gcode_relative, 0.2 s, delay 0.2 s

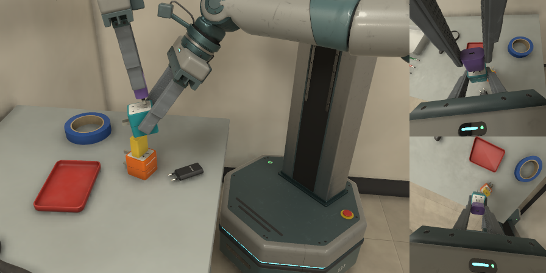R 704 137 243, -11 13 -99, -47 -88 -6, 39. L 699 147 154, 56 -23 -79, -46 -88 -7, 50. Camera 1036 767 588, -51 -65 -56, -79 61 0

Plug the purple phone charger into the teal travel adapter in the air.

T1 G91 G1 X0.1 Y0.3 Z2.3 A0.0 B0.0 C0.0 S29.0
T2 G91 G1 X0.4 Y0.5 Z2.2 A0.0 B0.0 C0.0 S39.3
